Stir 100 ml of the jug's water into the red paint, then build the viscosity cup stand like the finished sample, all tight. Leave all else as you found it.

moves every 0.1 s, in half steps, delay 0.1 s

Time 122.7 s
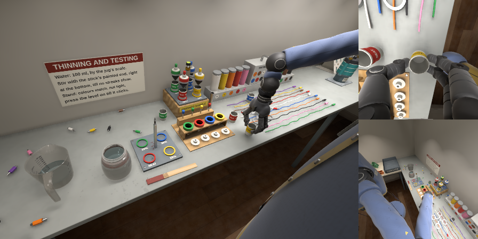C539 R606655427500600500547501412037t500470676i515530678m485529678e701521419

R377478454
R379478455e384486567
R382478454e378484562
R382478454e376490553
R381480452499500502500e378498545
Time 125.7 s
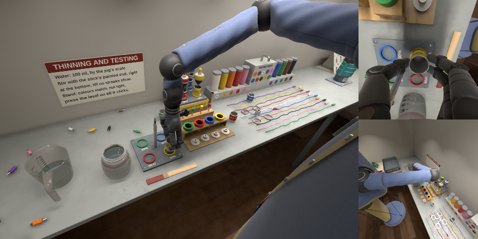C539 R502652391500600500547500412037t500470676i515530678m485529678e585523441

R501500498493500512500
R503502499488500523500
R508508502488502523500
R506512501491500516500
R501512498495500509500
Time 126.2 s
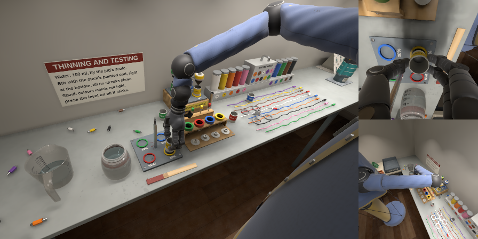C539 R503654391486599493547500412037t500470676i515530678m485529678e601528444

R499510497
R499508497
R503506499
R507504499
R508500502
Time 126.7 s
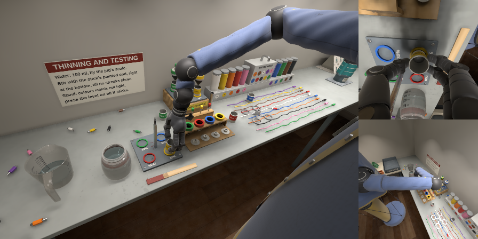C539 R503657391485599492547500411037t500470676i515530678m485529678e604531444

R501498498506500494500e472490496
R492500493510500485500e428482491
R485502490512500477500t500506499i500494499m500496499
R485504490511500479500
R492502493508500486500
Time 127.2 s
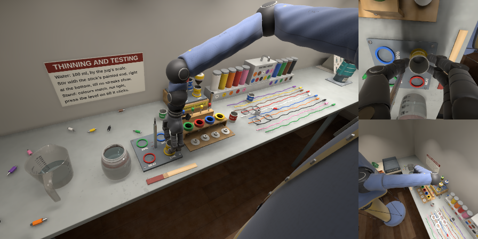C539 R502658390497600499547500412038t500469677i515530678m485529678e587527441

Rt500507498m500495498
Rt500509498i500493498m500494498
Ri500492498
hold
hold
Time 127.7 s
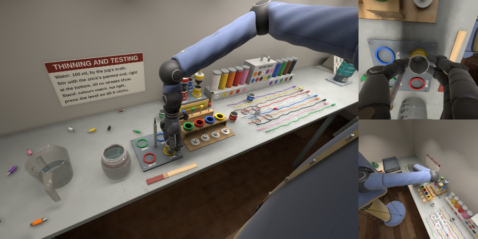C539 R502658391500600500547500411037t500469677i515529678m485528677e584527441

hold
hold
hold
R499496497t500507498i500495499m500496499
Rt500502500i500498500m500499500
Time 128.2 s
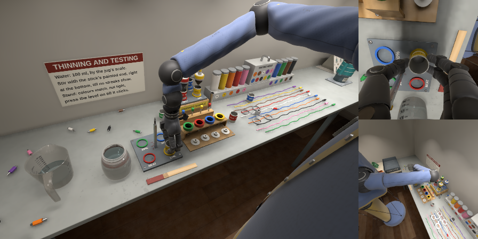C539 R502658391500600500547500411037t500469677i515530678m485528677e584527441

Rt500499500i500501500m500501500
R500492496t500498500i500502500m500502500
R502474496t500497500i500503500m500503500
R507454504t500495500i500504500m500505500
R537444524t500494500i500506500m500506500
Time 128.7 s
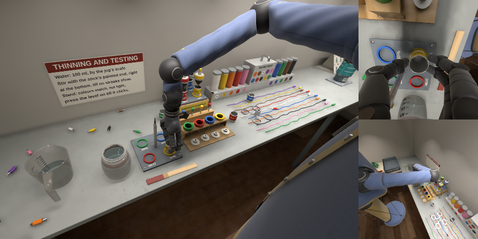C539 R502653391500600500547500411045t500465677i515533678m485532678e586524441

R571446550e593458521
R594458566m500503501e621462520
R600472572e627476514
R602484573e628484508
R600492572m500501500
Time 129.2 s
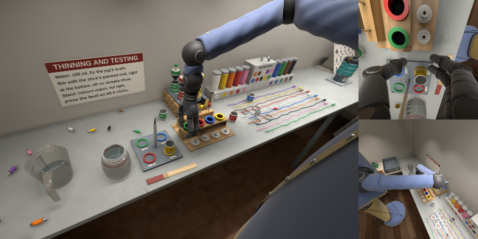C539 R525644408499600500547500412054t500461677i515538678m485537679e616515445

R601494575
R602496573
R602498573e622492484
R602498573501500498500
R602498573
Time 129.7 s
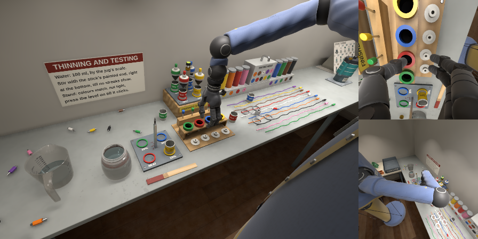C539 R553644428499600500547500412054t500461677i515538678m485538678e649513442

R602498573e609500470
R602498573e604496467
R602496573
R602496573
R600498572
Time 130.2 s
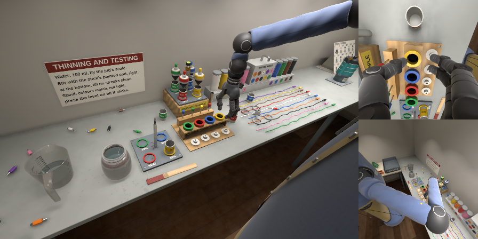C539 R580644448499600499547500412054t500461677i515538678m485538678e677513433

R595504567e571504466
R584510559e554504472
R549518536
R517524511
R501518498
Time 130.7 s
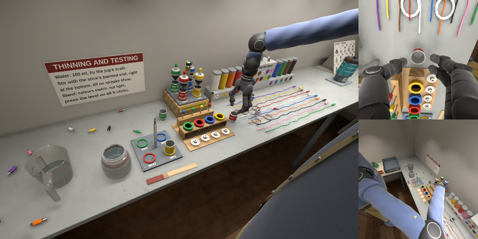C539 R597648460499600499547500412054t500461677i515538678m485538678e688515427

R497508496
hold
hold
hold
R499498497
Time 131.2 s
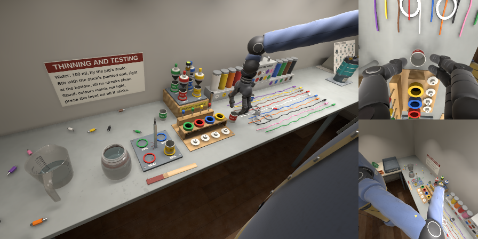C539 R597649460500600500547500412054t500461677i515538678m485538678e688516427

hold
hold
hold
R497496496
hold
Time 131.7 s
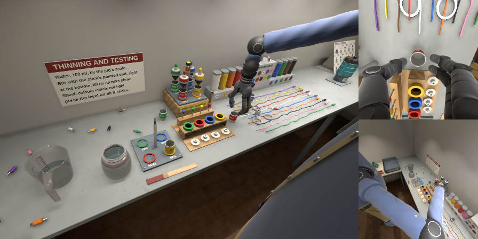C539 R597650460500600500547500412054t500461677i515538678m485538678e688516427

hold
hold
R496510495e495518502
R493524496
R495538497
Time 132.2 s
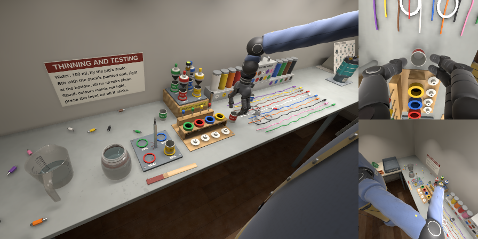C539 R596653460500600500547500412054t500461677i515538678m485538678e687518428

R496540498500498500500
R498534495
R499518497
R499506497
R499504497
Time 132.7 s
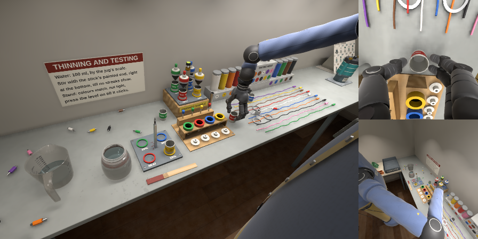C539 R596660460500600500547500412054t500461677i515538678m485538678e684521429

R499502497
hold
hold
hold
Rt500506500i500494500m500494500
